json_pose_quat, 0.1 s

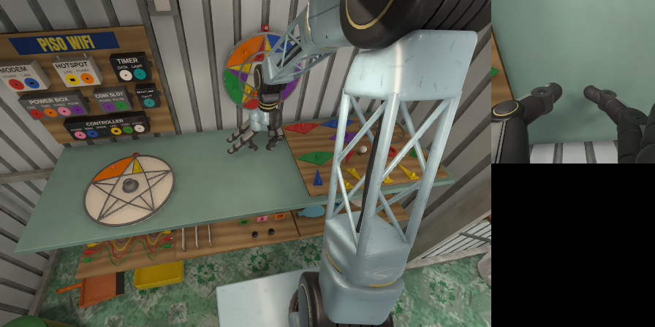R 630 6 109, 0 3 -100, 9 99 3, 30, tips 0 -28 176, 30 122 159, 0 26 178, -30 122 159. Base. Camera 17 189 723, 65 -13 -75, -19 -98 0
{"arm": {"position": [0.630, 0.006, 0.109], "rotation": [0.001, 0.047, 0.999, 0.017], "gripper": 0.030, "thumb": [0.000, -0.028, 0.176], "index": [0.030, 0.122, 0.159], "middle": [0.000, 0.026, 0.178], "ring": [-0.030, 0.122, 0.159]}, "base": [0.000, 0.000, 0.000]}

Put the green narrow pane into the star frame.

{"arm": {"position": [0.620, -0.076, 0.109], "rotation": [0.001, 0.087, 0.996, 0.012], "gripper": 0.031, "index": [0.030, 0.125, 0.157], "ring": [-0.030, 0.125, 0.157]}}
